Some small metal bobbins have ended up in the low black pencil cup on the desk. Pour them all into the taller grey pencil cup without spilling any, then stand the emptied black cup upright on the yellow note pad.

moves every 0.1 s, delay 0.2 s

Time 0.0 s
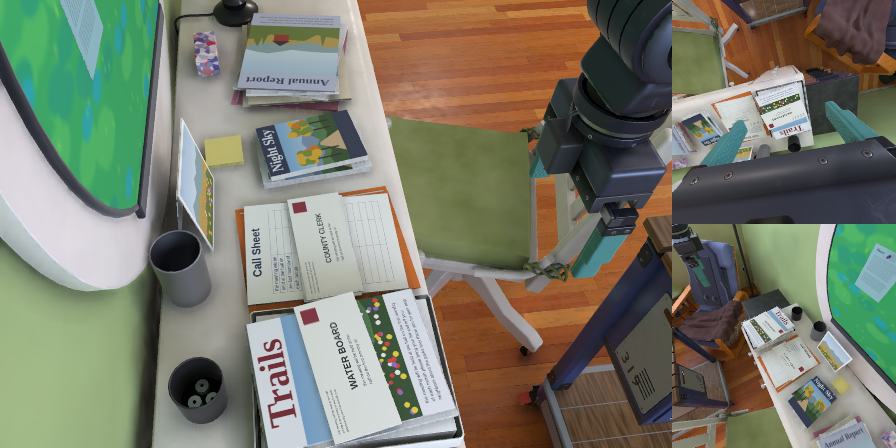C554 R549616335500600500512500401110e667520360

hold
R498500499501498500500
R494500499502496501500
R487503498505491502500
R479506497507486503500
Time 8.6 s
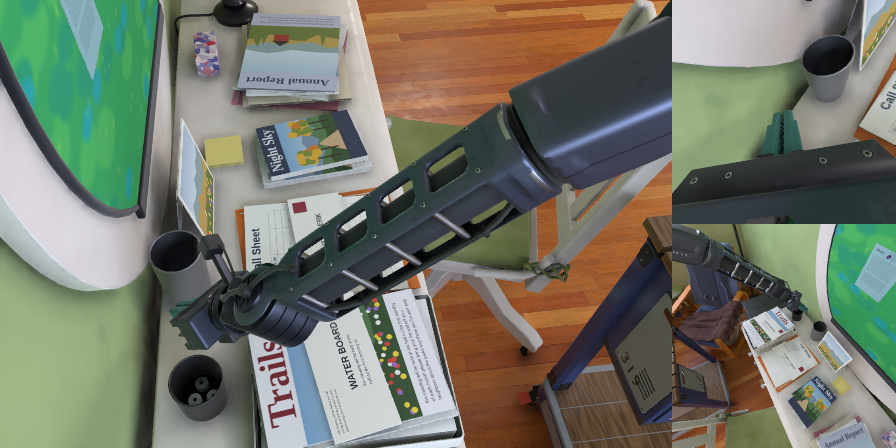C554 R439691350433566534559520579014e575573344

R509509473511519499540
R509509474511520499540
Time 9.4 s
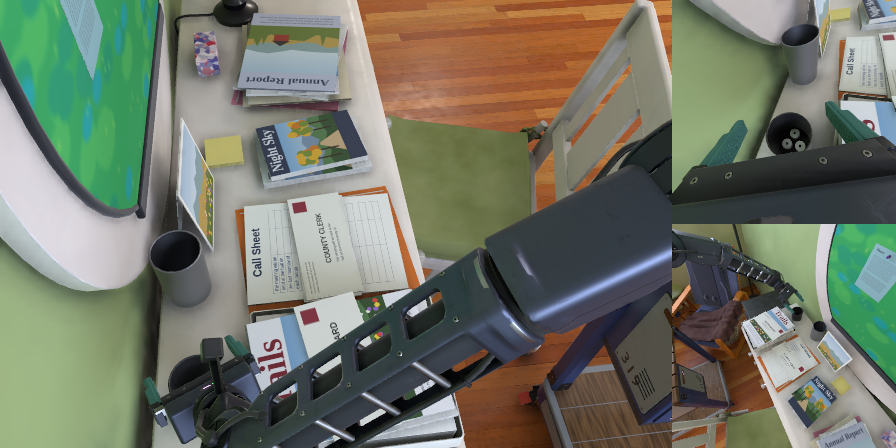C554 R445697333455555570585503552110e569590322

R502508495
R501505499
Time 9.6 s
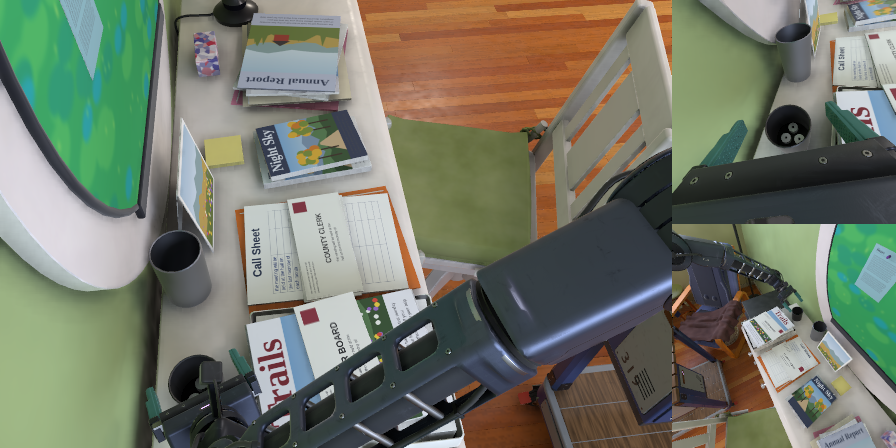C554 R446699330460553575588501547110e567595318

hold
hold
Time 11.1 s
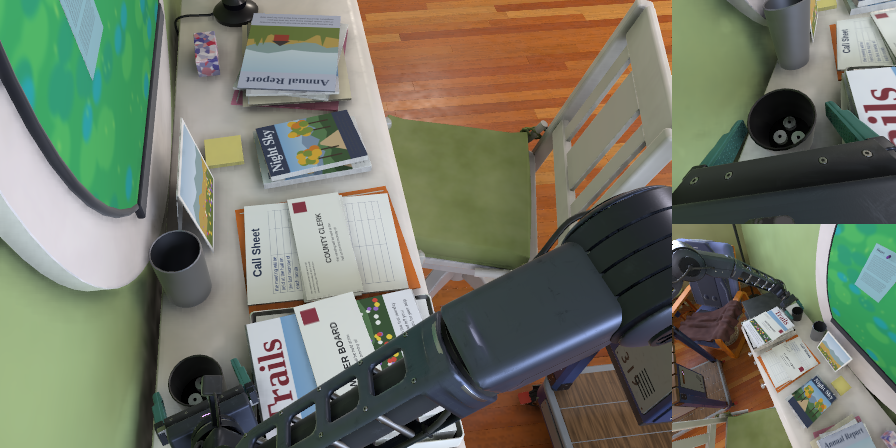C554 R443714335462552577590500544110e562608317

R500500500500500500460
R500500500500500500460
hold
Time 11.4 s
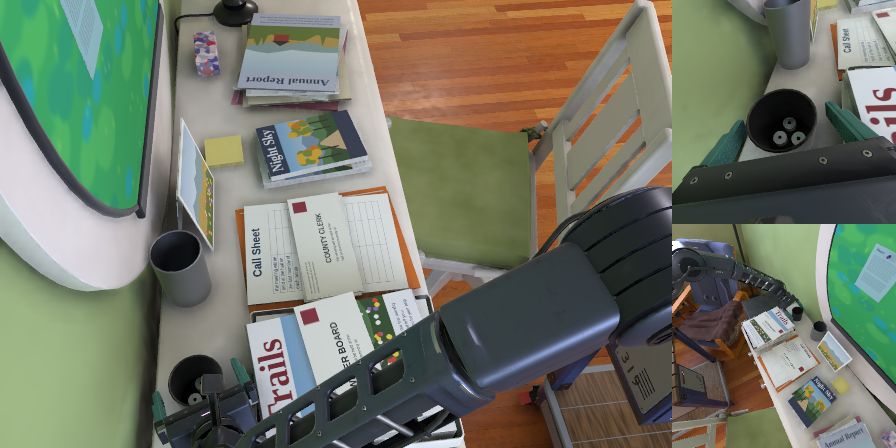C554 R443715335462552577590500544110e562609317

R500500500500500500460
R500500500500500500460
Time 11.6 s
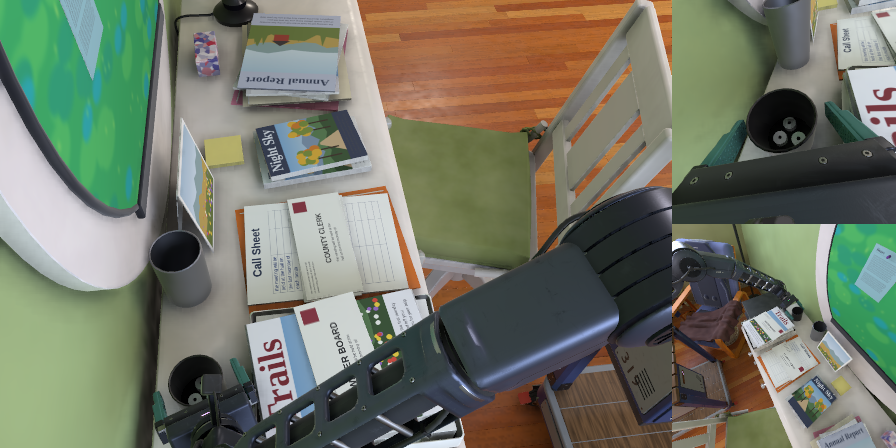C554 R443715335462552577590500544098e562609317

R500500500500500500490
R500500500500500500490
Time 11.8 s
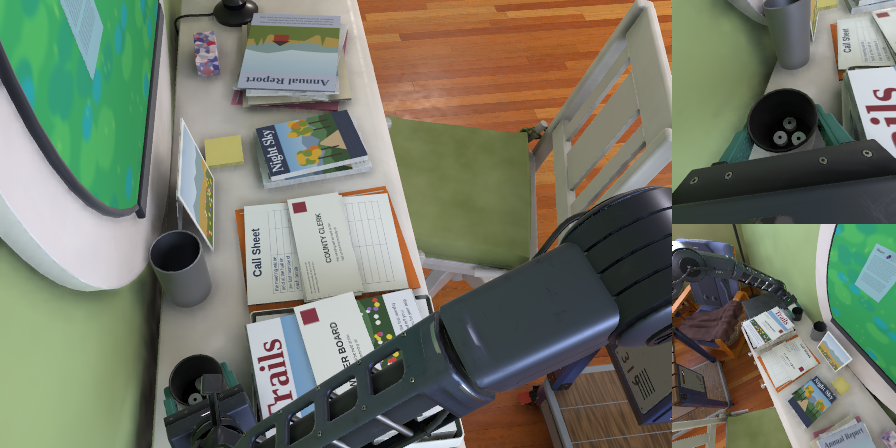C554 R443715335462552577590500544075e562609317

R500500500500500500490
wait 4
R500494500
R500487501
R500478504500499500500
R499471509499498500500e506476511
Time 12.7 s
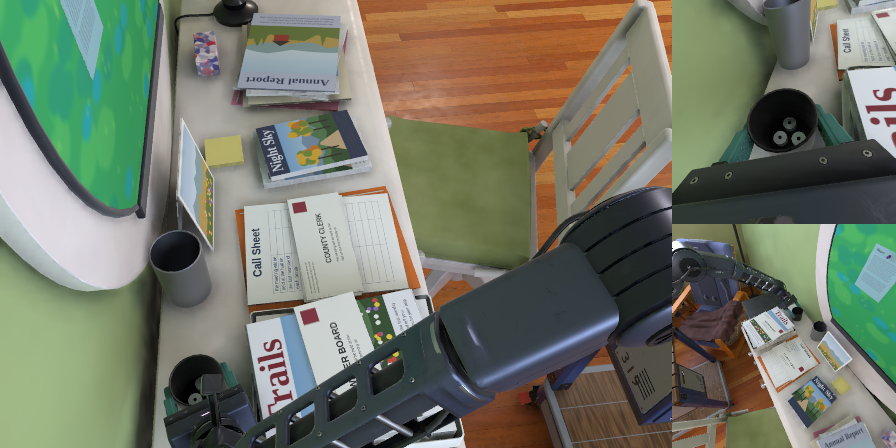C554 R443715335462552577590500544075e562609317

R498466517497495501500e509464519
R496464524494491501500
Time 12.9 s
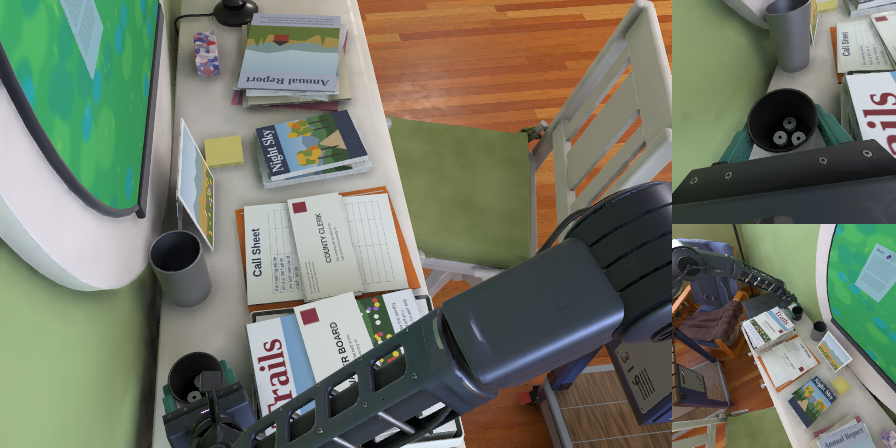C554 R443712336462552577590500544075e562607318

R494465528491486502500
R493470529488483502500
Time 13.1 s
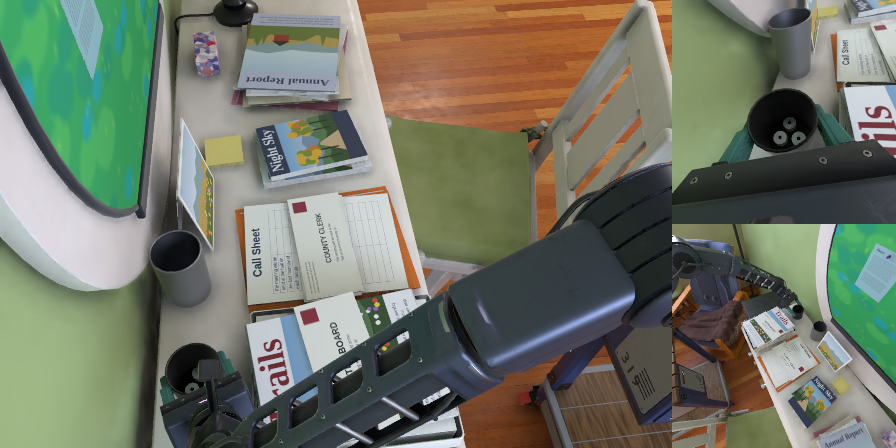C554 R443707338460552575589501546075e563602320

R493474526487481502500
R494477524487481502500
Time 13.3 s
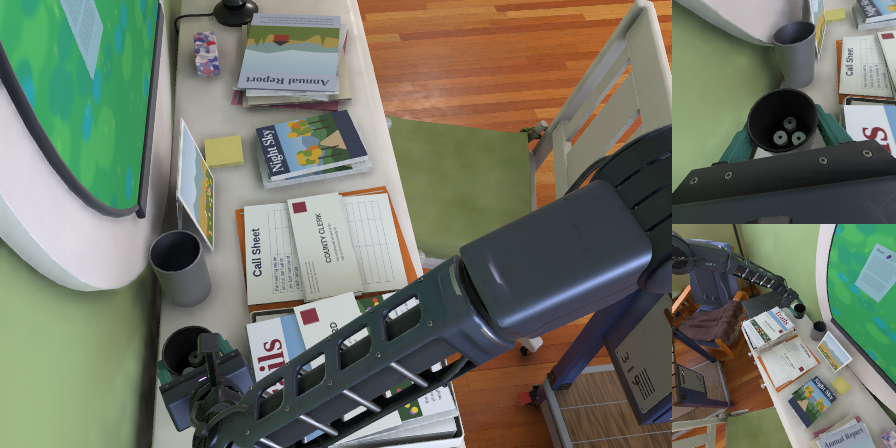C554 R442701342455555571586503552075e566594325

R494479520487481502500
R494481517486481503500
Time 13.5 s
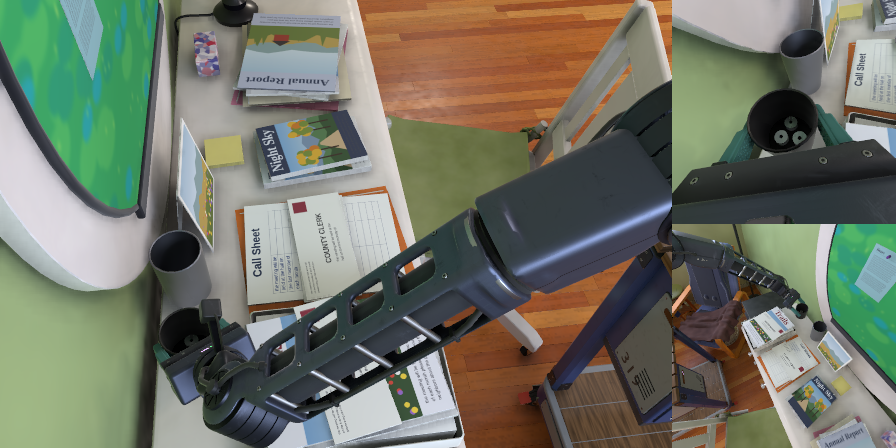C554 R441697347448559562580508560075e569586331

R493481516486480503500
R494481514486480502500
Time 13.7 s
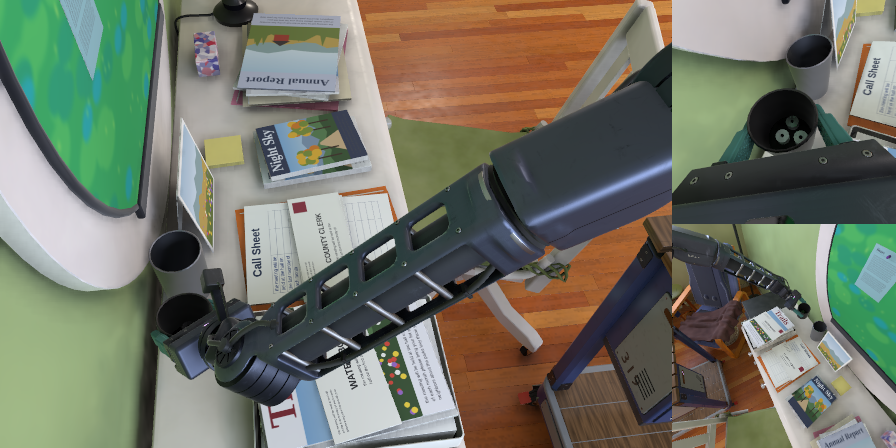C554 R440693350441562551573514567075e571579336

R494482514487480502500
R494482513487481502500e510482532
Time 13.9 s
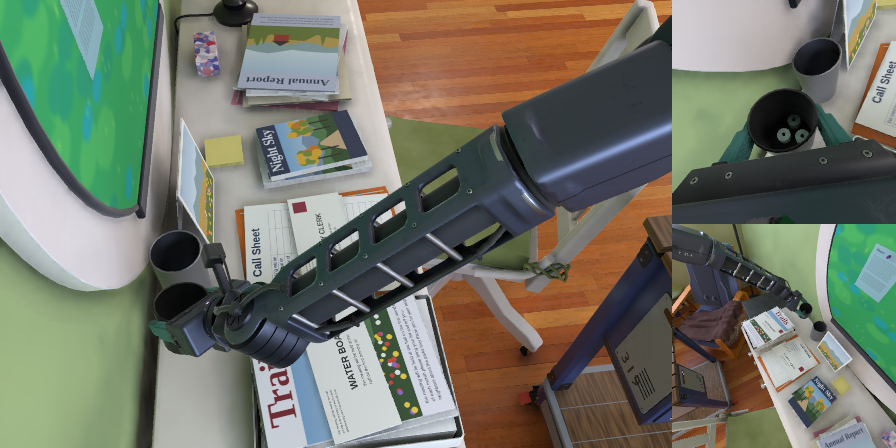C554 R438691353435565540565520573075e574574341

R494485512487482503500e507486535
R495487512488483502500e505490550
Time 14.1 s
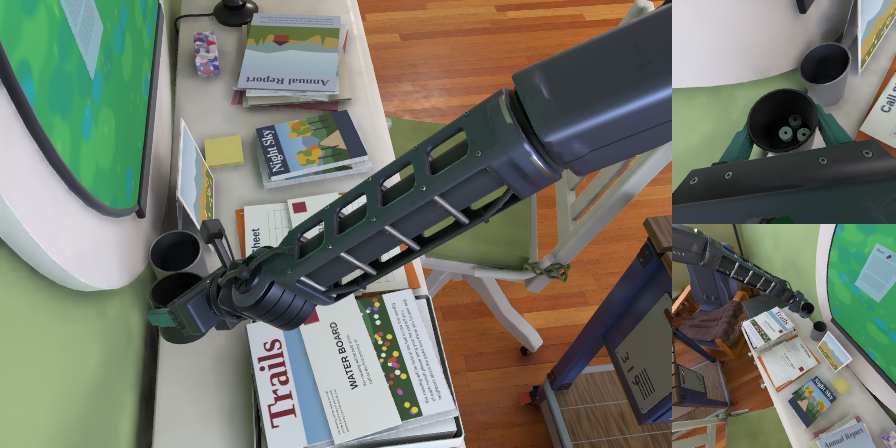C554 R437688355430566528556527578075e576570347

R497492511490485501500e502495561
R497494511492488501500e501499566
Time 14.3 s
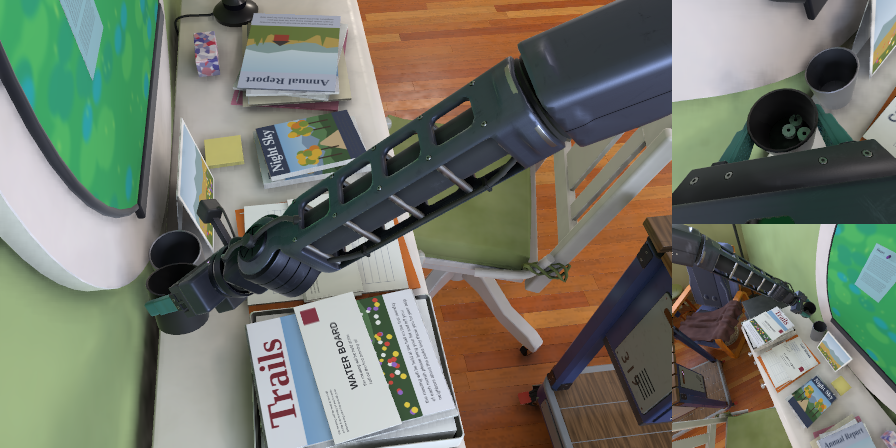C554 R436685357427567516548533581075e577568352

R497495508494492501500e501502553
R498496505496495501500e500502534
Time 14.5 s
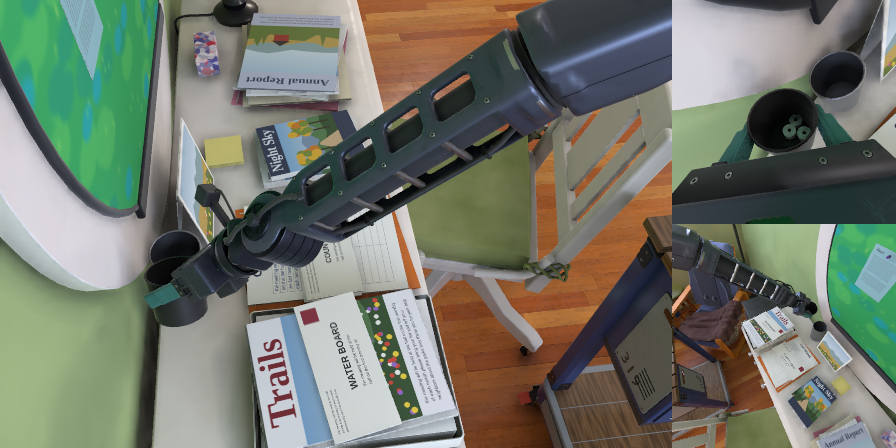C554 R436684359426567505540538583075e578567360

hold
hold
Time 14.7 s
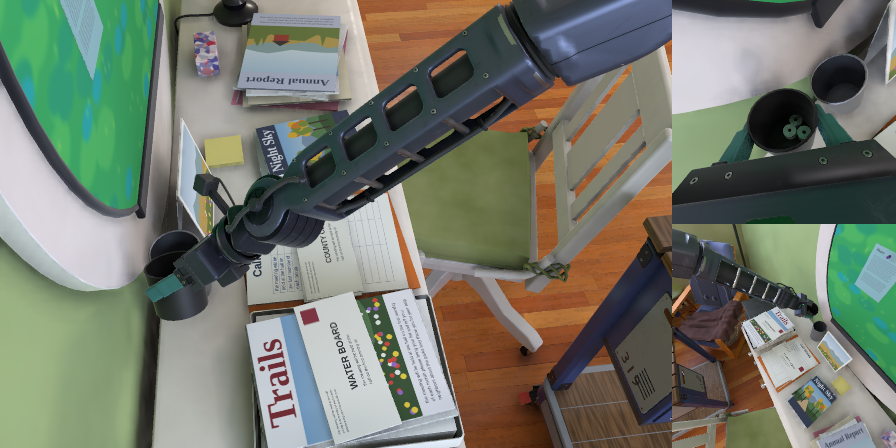C554 R436683360425567499535542584075e578567370

hold
hold
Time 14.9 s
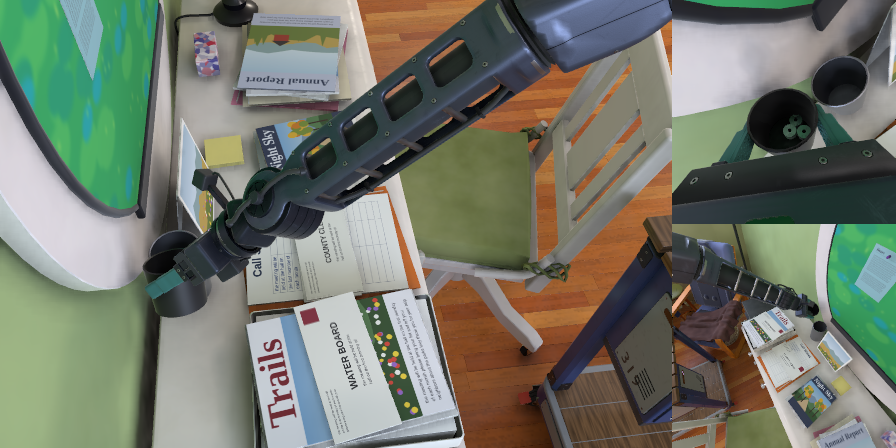C554 R435682361425566496534543584075e578567373

R499500501497500500500
R499500502493500499500
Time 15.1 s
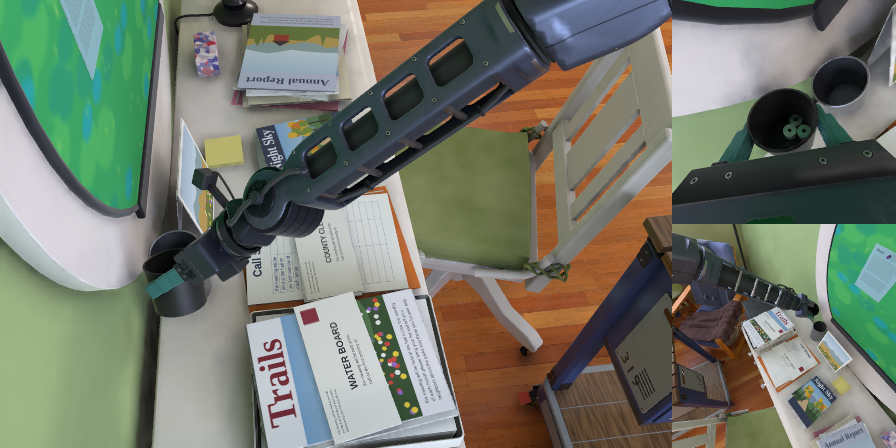C554 R435682361425566496533543584075e578567374

R498500504486500497500
R498499504481500496500
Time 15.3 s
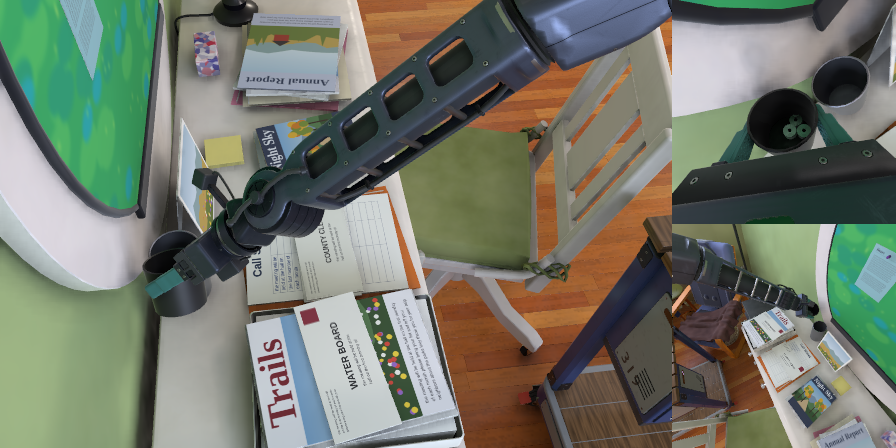C554 R435682361425566495533544584075e578567374

R497499507477500495500
R497499507476500495500
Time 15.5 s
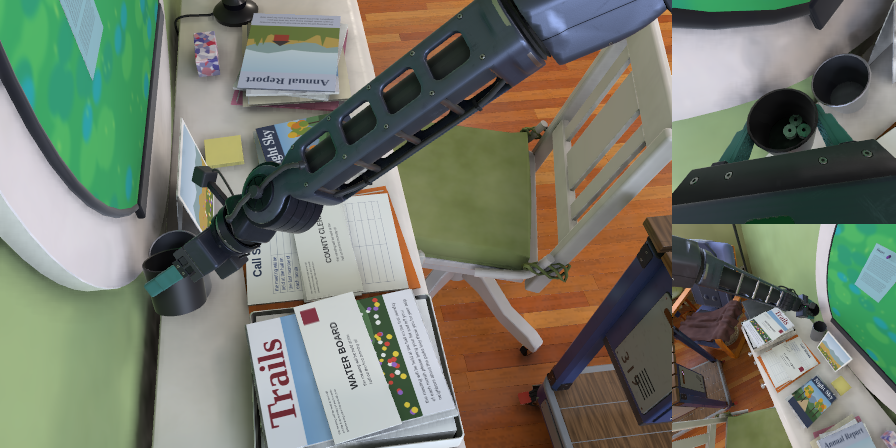C554 R435683361426567492534548581075e578568377

R497500508475500495500
R497500509476500495500
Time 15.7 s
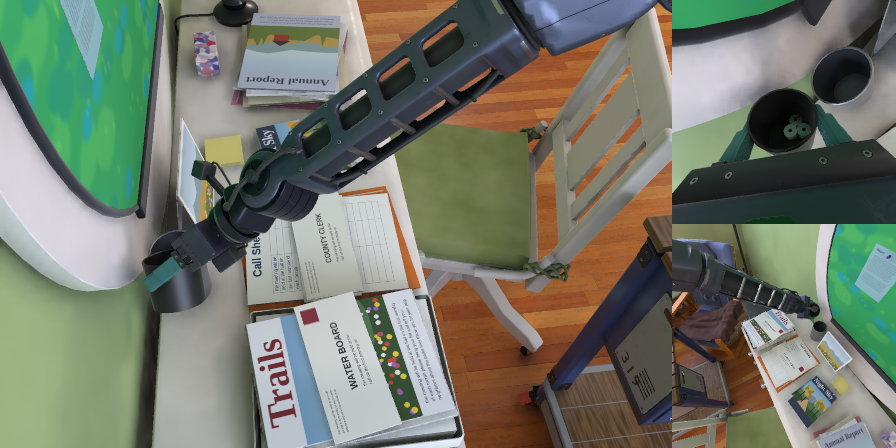C554 R435682362428567484536556575075e578569381

R497499509475500495500
R498500509475500495500e496518533
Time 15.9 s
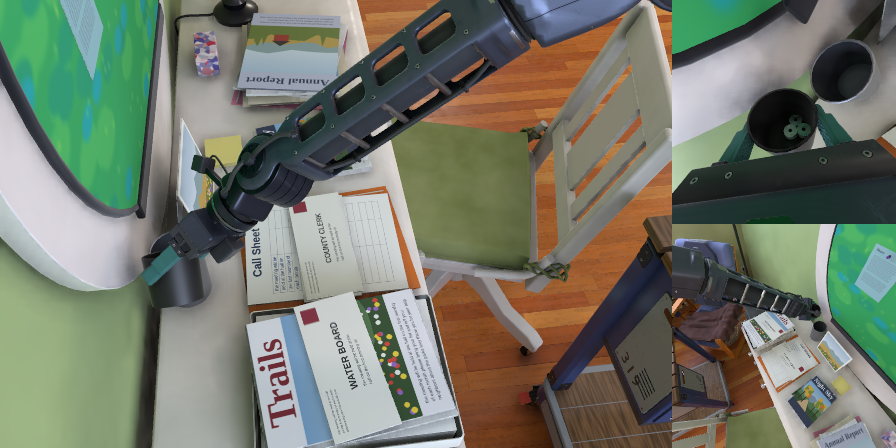C554 R434683363430566475538565566075e577571385

R498500509475500496500
R498500509475500496500
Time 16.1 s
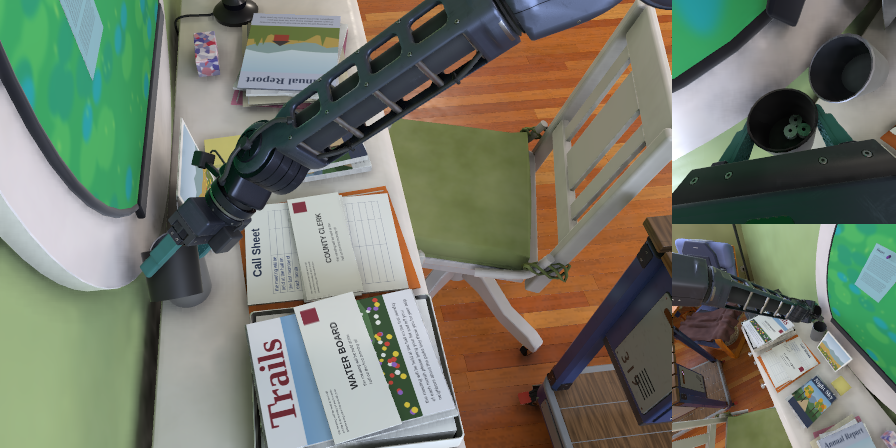C554 R434683365431564466540572557075e576573390

R498501508476500495500
R498500508476500495500
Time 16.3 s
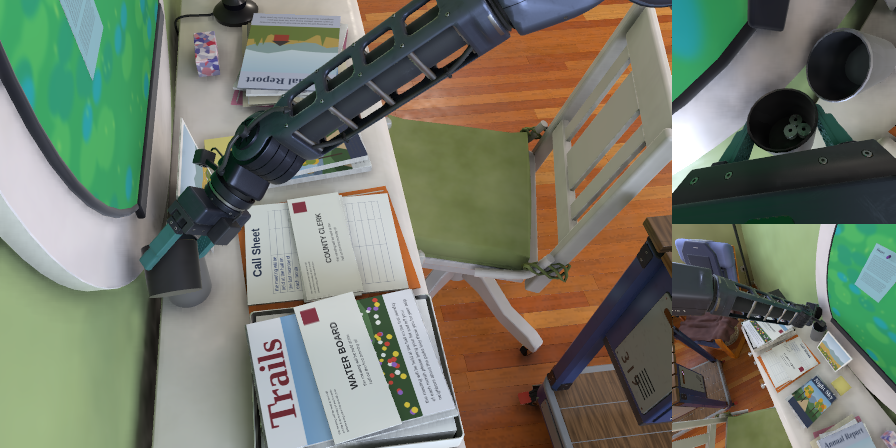C554 R433683366433561457542578546075e576576395

R498501507476500495500
R498500508476500496500
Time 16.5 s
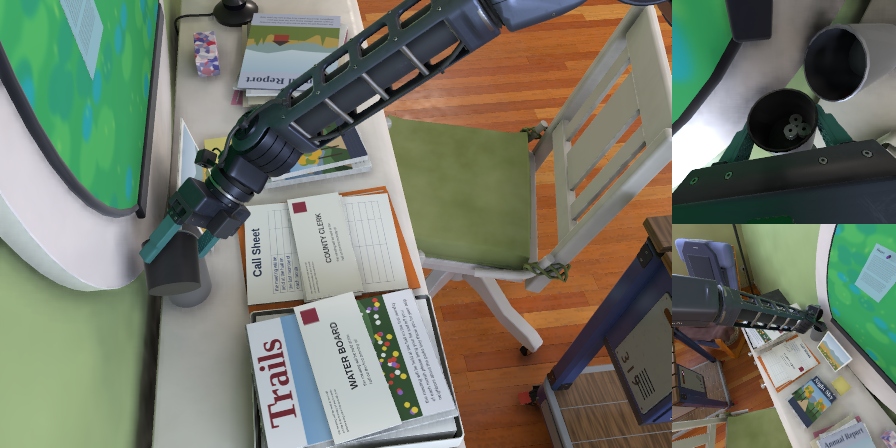C554 R433683367434556450544583535075e575579400

R499500506477499496500
R499500507479500496500
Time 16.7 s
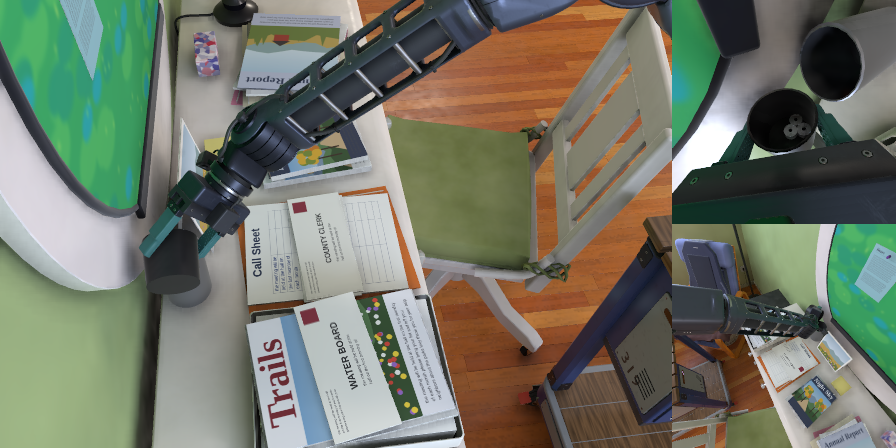C554 R433683369436551443546585524075e574583404

R499500505482500497500
R499500505483500497500e497521520
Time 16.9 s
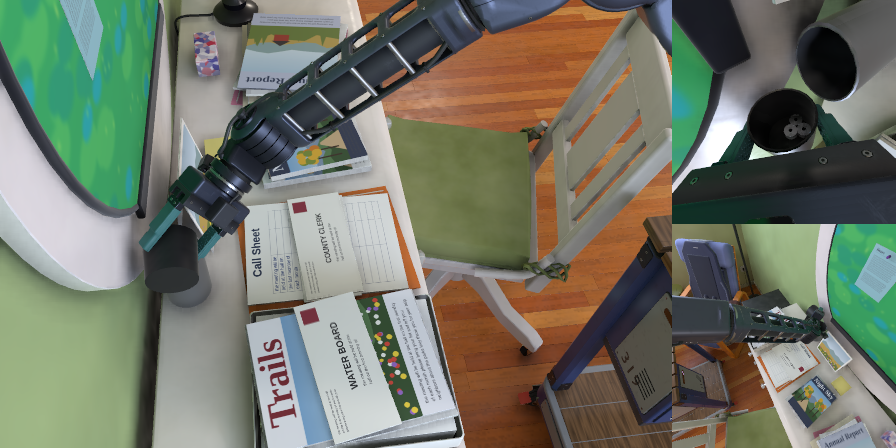C554 R432683370437545436548587513075e573586408

R499500505485500497500e497520519
R499499506485500497500
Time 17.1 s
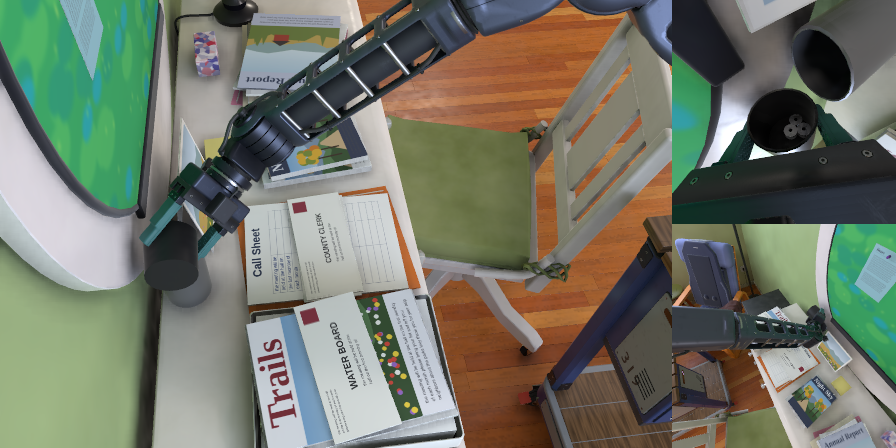C554 R432683371438539432550586503075e572590411

R499499505485500497500
R499500504485500497500
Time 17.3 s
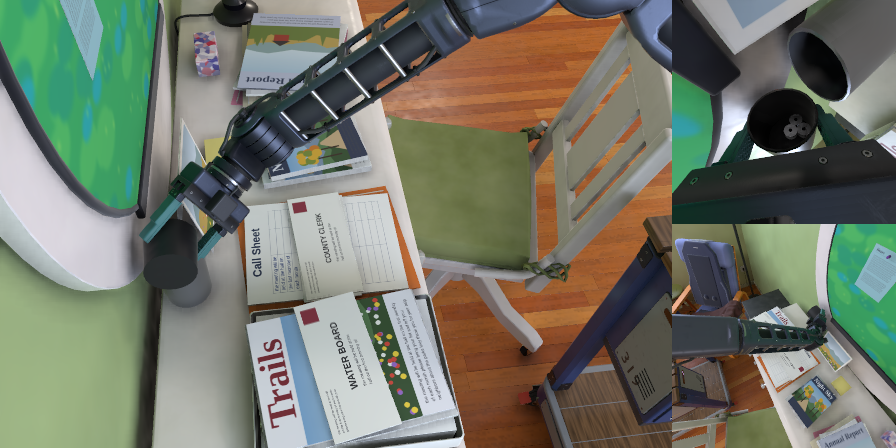C554 R432683371439534429552586496075e572593414

R499500505486500498500
R499500505486500498500
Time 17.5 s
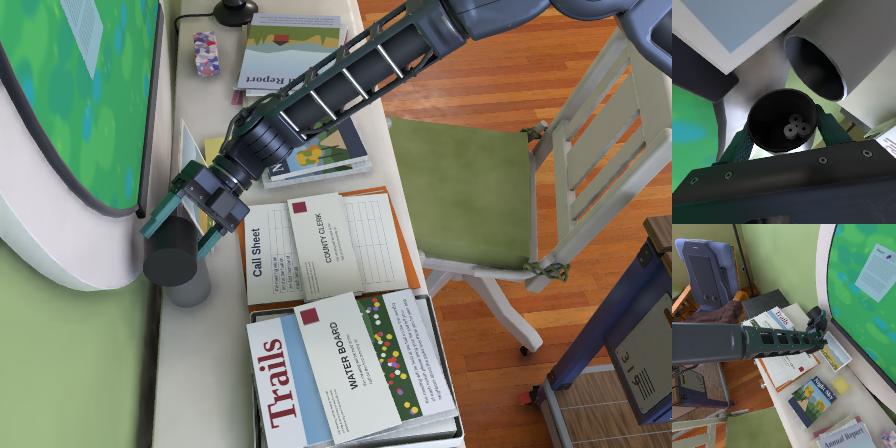C554 R432683372439529426553584489075e571596417

R499499505486500498500
R499500505486499497500
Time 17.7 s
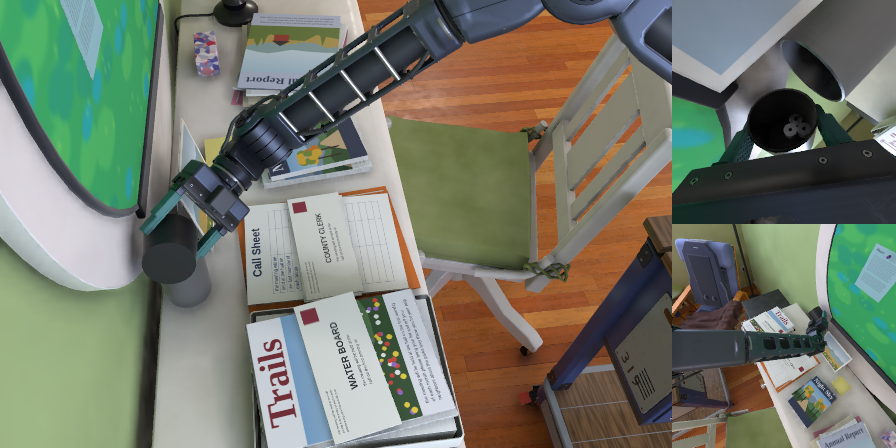C554 R432683373440524424555582482075e571599419

R499500505487499497500
R500499505489500498500
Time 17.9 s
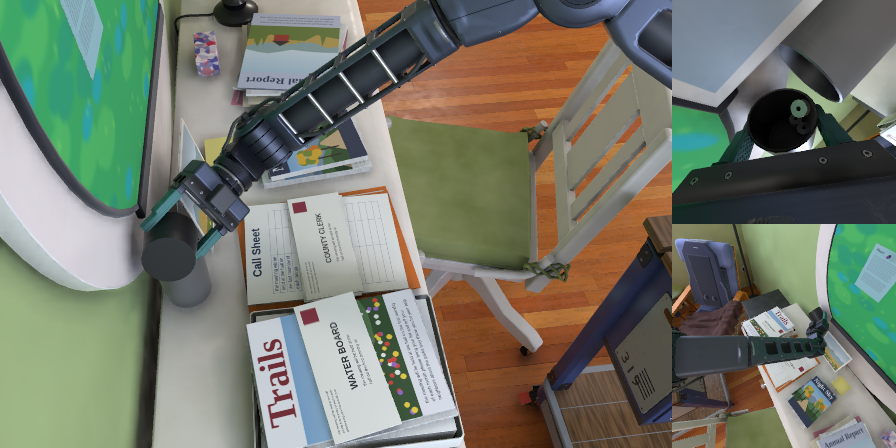C554 R431683374440519422555580476075e570602421

R500500503492500499500
R500499502
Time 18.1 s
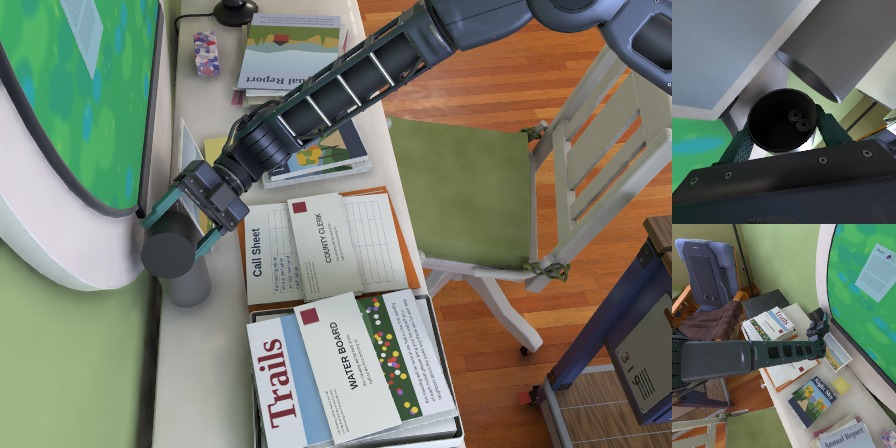C554 R431683374440514421557577471075e570605422

hold
hold
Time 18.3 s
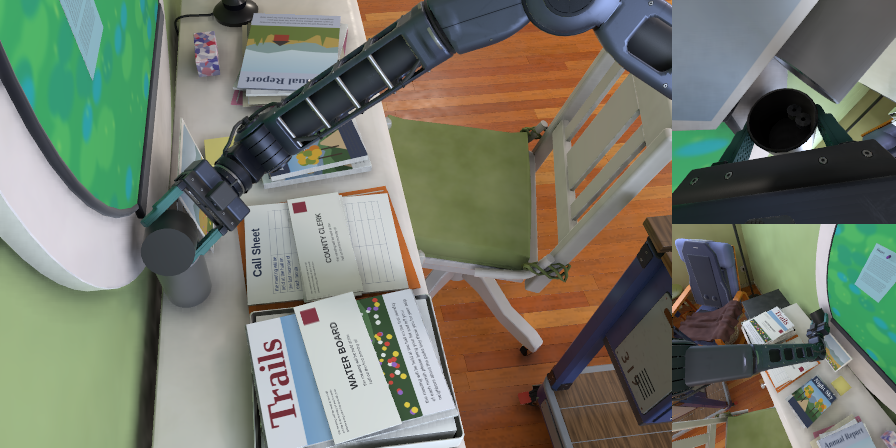C554 R431683375440510420558574466075e570607424

hold
hold
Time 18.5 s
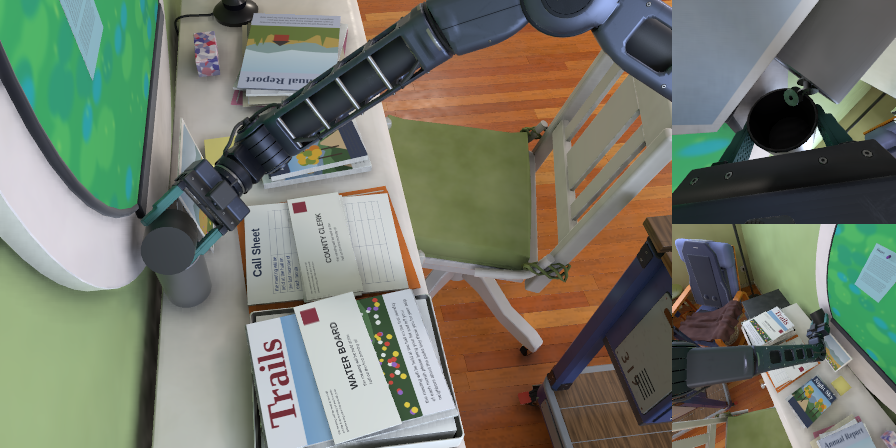C554 R431683375441509420558574465075e570607424

hold
hold
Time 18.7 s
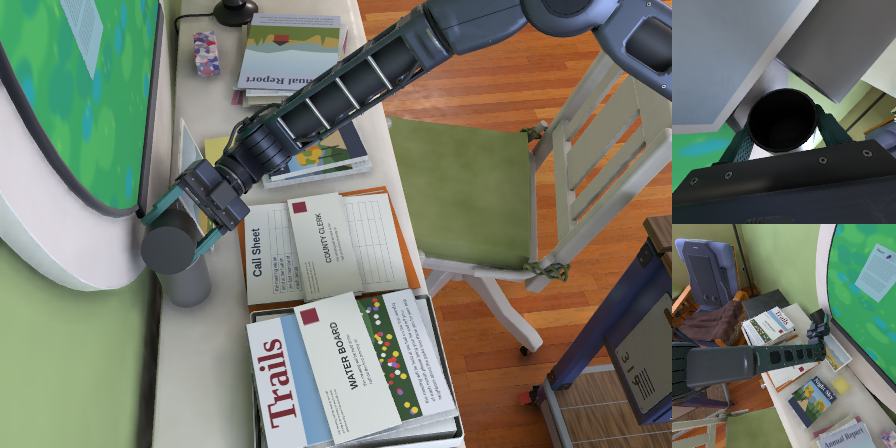C554 R431683375441509420558574465075e570608424

hold
hold
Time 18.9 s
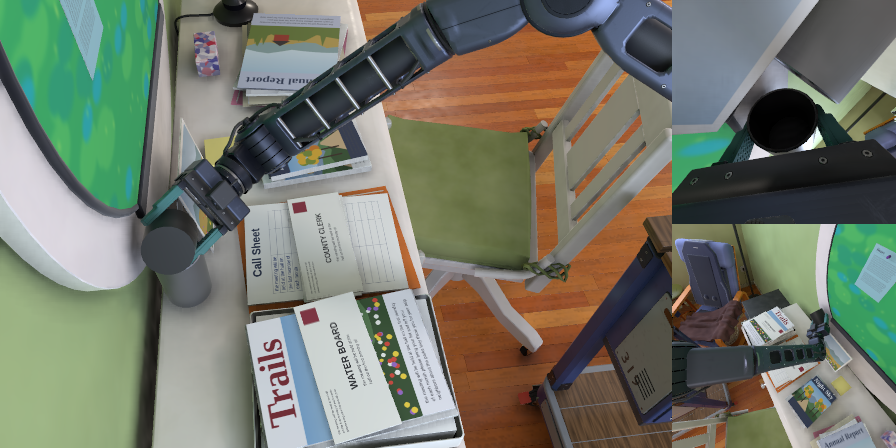C554 R431683375441509420558574465075e570608424

hold
hold
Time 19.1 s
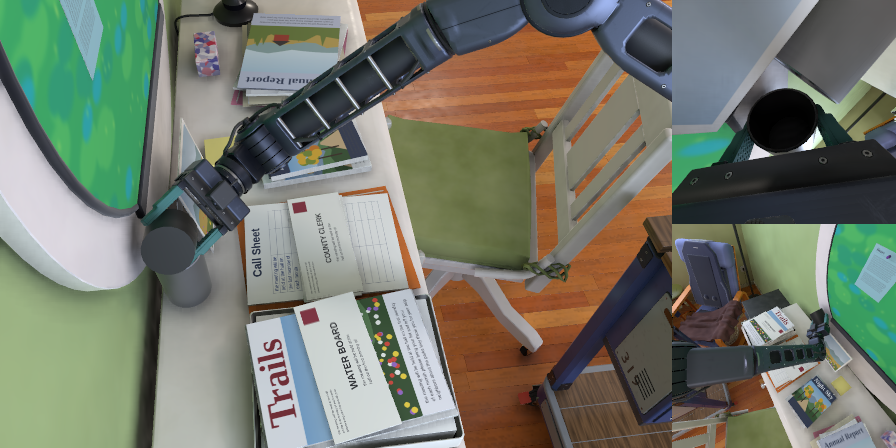C554 R431683375441509420558574465075e570608424

R501498501503500501500
R503495503508500502500
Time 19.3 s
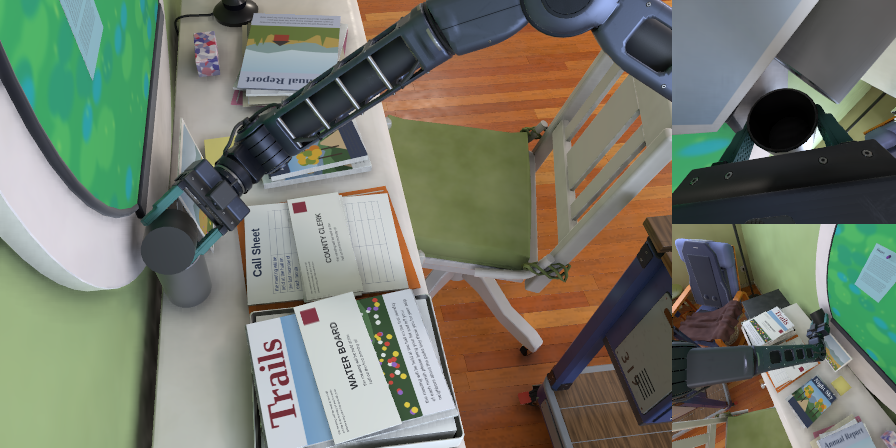C554 R431683375441509420558574465075e570608424

R507492507515499504500
R512489511522499506500
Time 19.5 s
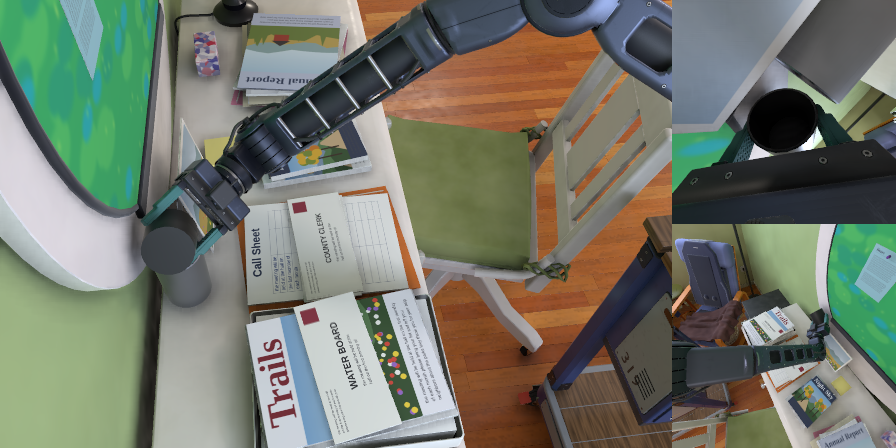C554 R431683375441510420557575466075e570607424

R518488517529499508500e519454490
R523488522534498510500e524446489
